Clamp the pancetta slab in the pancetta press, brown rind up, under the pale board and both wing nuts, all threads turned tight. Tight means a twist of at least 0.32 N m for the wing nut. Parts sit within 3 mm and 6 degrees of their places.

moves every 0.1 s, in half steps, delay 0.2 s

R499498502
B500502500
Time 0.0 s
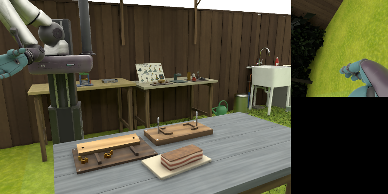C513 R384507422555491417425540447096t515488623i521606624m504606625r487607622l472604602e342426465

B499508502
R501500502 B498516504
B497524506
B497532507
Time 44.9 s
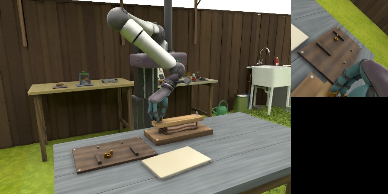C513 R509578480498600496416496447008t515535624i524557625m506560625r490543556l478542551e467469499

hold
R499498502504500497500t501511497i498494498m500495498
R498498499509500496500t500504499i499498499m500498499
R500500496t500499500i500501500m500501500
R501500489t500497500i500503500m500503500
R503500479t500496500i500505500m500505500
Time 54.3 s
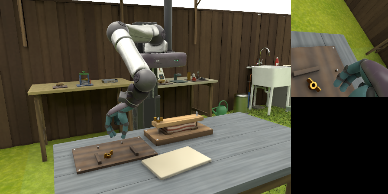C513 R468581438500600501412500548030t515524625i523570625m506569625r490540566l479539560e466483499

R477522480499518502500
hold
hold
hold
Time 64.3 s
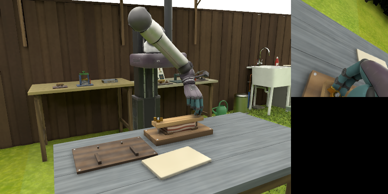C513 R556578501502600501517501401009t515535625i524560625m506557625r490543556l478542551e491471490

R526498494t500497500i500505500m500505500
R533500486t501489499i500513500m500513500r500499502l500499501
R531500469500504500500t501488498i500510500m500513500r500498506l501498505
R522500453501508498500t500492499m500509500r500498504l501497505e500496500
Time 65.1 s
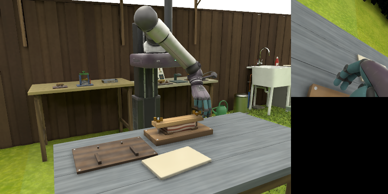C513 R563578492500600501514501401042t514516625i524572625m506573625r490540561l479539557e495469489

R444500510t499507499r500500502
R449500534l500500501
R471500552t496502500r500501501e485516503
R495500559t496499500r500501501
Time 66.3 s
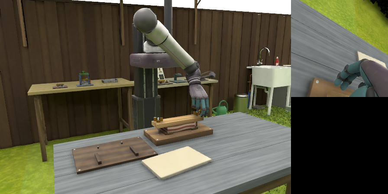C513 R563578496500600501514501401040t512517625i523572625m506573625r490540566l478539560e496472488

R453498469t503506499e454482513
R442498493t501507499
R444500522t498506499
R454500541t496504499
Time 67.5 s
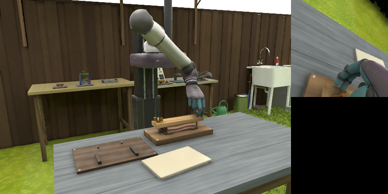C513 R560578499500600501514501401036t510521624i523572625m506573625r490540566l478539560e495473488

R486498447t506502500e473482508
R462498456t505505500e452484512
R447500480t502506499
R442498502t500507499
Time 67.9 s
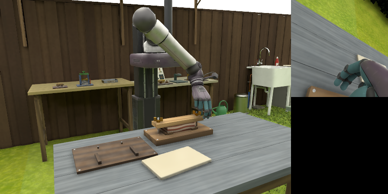C513 R563578492500600501514501401042t515516625i523572625m506573625r490540566l478539560e494471489

R450500529t497506499
R464500549t495503500
R489502560t494500500
R514502558t495497500e524534490
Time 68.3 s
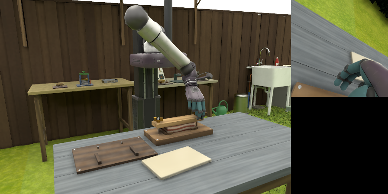C513 R554578491500600500513500401032t519525624i523572625m506573625r490540566l478539560e486469491

R538502542
R555500521t499495501
R554500493t501495501
R548498472t503495501e532506495
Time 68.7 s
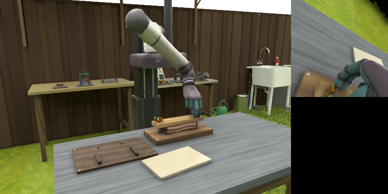C513 R556579499500600501513501401033t512525623i523572625m506573625r490540566l478539560e491474489

R526498453t505497501
R503498445t506500500
R475498450t505503500
R456500464t503505500
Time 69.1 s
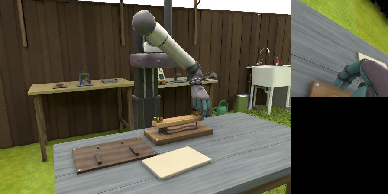C513 R564579494500600501514501401041t513516625i523572625m506573625r490540566l478539560e494473489

R444500490t501507499e451484514
R442498514t499507499e453494515
R454498538t496506499e465504510
R473500553t495502500e487514502
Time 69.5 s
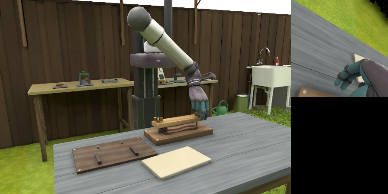C513 R557579489500600501513501401037t520521624i523572625m506573625r490540566l478539560e487470491

R500502557t495499500e517524494
R525502550t497496501e535530487
R542500528t498495501e544528488
R547498506t500494501
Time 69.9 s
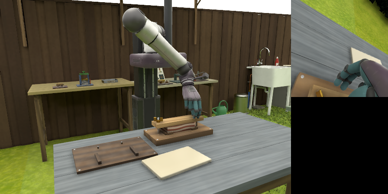C513 R553579497500600500513500401031t514527623i523572625m506573625r490540566l478539560e487473490

R534498496t501494501
R520498497t504497500
Rt506499500
Rt507500500
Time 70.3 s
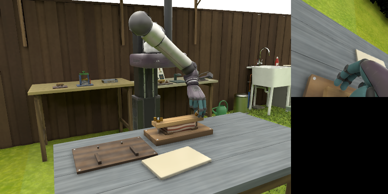C513 R560579498500600501514501401038t510520624i523572625m506573625r490540566l478539560e492475489

Rt507502500
hold
Rt505503500
Rt504504500
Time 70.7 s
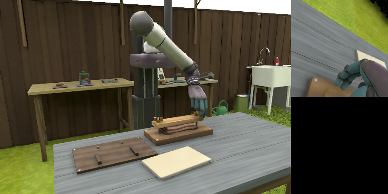C513 R560579498500600501514501401039t514518624i523572625m506573625r490540566l478539560e492475489

hold
Rt503504500
hold
Rt502503500
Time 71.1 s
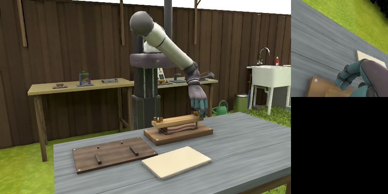C513 R560579498500600501514501401038t516520625i523572625m506573625r490540566l478539560e492475489

hold
Rt501503499
R508498493
R519498483
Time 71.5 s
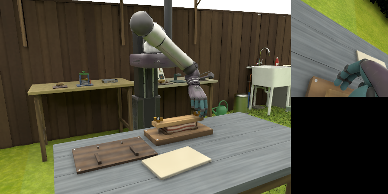C513 R560579498500600501514501401037t516521625i523572625m506573625r490540566l478539560e492475489

R517498469t501504500
R507498458
R486498460e476486507
R468498471t501506499e465488510
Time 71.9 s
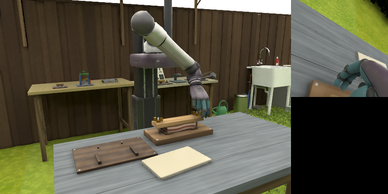C513 R563579496500600501514501401038t515519624i523572625m506573625r490540566l478539560e494475489

R470490484
R483476493t497507499
R491460495497502501500t494507499
R486450492499504502500t492508498
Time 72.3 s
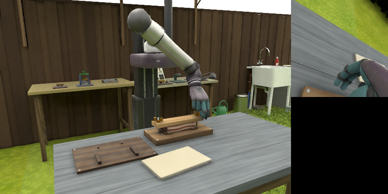C513 R560578491500600501514501401038t521519625i523572625m506573625r490540566l478539560e489472490

R460454482499506502500t490507498e457450520
R426466468500506500500t492503499e430452535
R403482460500508500500t499497501e408456543
R393490454500508500500t502495501e408458550
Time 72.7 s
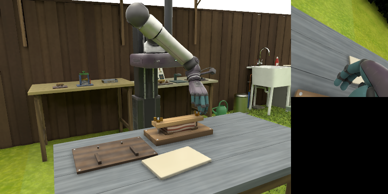C513 R558571489500600500511500401032t515526623i523572625m506573625r490540566l478539560e487465492

R391496453500508500500e413460555
R390496451500508500500e421460557
R389496452500508500500e429462559
R389496452500508500500e436464558
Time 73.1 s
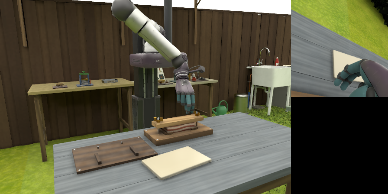C513 R538569480500600500506500400036t514522624i523572625m506573625r490540566l478539560e467456502

R389498452500510500500e444470556
R391500453500510500500e453476552
R412518465e460502535
R441546483500504500500e464538515
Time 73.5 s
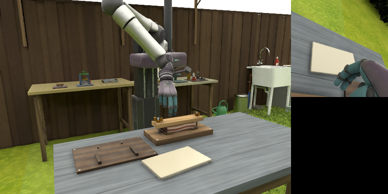C513 R520568472500600500502500400036t515522624i523572625m506573625r490540566l478539560e459451510

R473558499
R493552505
R497530510
R488512514
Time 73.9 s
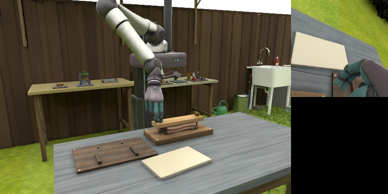C513 R508576467500600501498501400036t515522624i523572625m506573625r490540566l478539560e452457514

R479500518
R473498524
R480498532
R489498540
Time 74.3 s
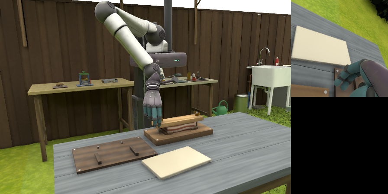C513 R506579469500600501498501400036t515522624i523572625m506573625r490540566l478539560e450459515

R504500543e482514515
R519500540t500497500
R532500529
R541498516t501497501
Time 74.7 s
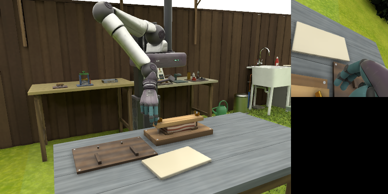C513 R504578476500600501498501400034t515523624i523572625m506573625r490540566l478539560e446460518

R542498498t501497501
R538498485
R523500483500508500500
R510500490500516500500t504499500e510514485
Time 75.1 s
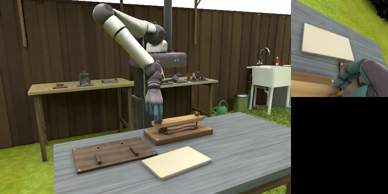C513 R509578478500600500498500400036t513521624i523572625m506573625r490540566l478539560e449461515

R493500508497522501500t505501500
R478500527497524501500t506503500
R476500530500520500500t505504500
R484500521500512500500t500503500
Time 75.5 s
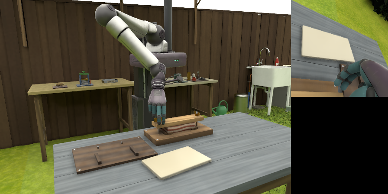C513 R511579477500600500489500401039t515518625i523572625m506573625r490540566l478539560e450464513

Rt498501500
hold
hold
R499498502500498500500t499509500i500492500m500492500
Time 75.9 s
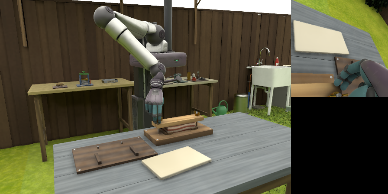C513 R509579480500600500482500402036t516521625i523572625m506573625r490540566l478539560e449465514

R501498503t499513500i500489500m500489500
R501500503500498500500t500512500i500488500m500489500
R501500503t500505498i500498499m500498499
Rt502517494i499493498m500493497r500500498l501500498
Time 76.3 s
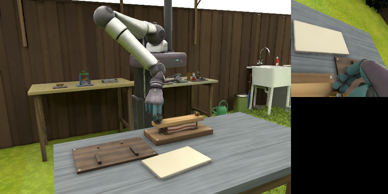C513 R509579480500600500483500401016t515532625i523562625m506563625r490540566l478539560e449464514

Rt504530486i498487495m500486493r500500497
Rt505537481i497483493m499482491r500500497l501500497
Rm499484492r500500497
Rt505535482i498483493m499484492r500500497l501500498
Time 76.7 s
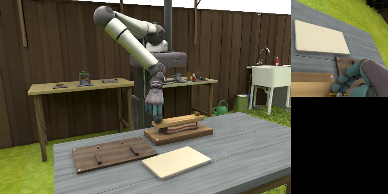C513 R509579480500600500484500401009t515536623i523559624m506560624r490540563l479539557e449464514

R498496499500504500500i498484493r500500497l500500498
R498496499500530500500t505533484i498485494m500485493r500500497l500500498e506520490
R498498499499558502500t504530486i498487495m500486494l500500498
R498498499499578502500t504528487i499488495m499487494r500501497l500501498e524554465
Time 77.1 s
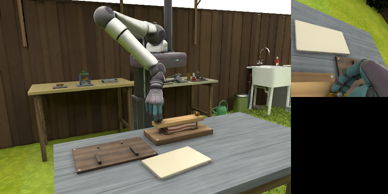C513 R509579480500600501479501402008t514536623i523558624m506560624r490540560l479539555e449465513

R498498499499586502500t505526489i498491496m498488494l500501498
R497498501500588500500t508523491i498494498m498489495l500501498e525564471
R495498502500590500500t511521492i498496498m498488495r499501499
R493498505502590501500t513521492i499497499m498488495l500501499e525566480
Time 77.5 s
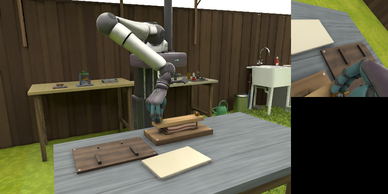C513 R510579479501600500436500423010t508535623i523555623m508564625r490541557l479541552e454475507

R492500507501590503500t508520493i499497499r500501499e524562481
R492500510502590501500t510522493i499495499m497485495r500501499
R491500511503588502500t513522493m495484495r500502499e530526480
R493500512503572502500e530502478
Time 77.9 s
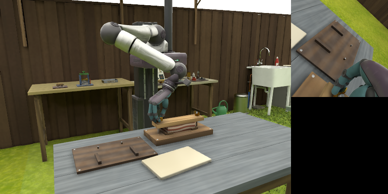C513 R510579478501600499409500459009t503536622i522553623m510566625r490542556l478541551e457483505

R492500514503554502500e526492482
R493500517504542500500t518516496i501500500e515492490
R500498504500490500500t519512499i501502501m494486495e496506503
Rt520506502i501505502m494489497r500500501
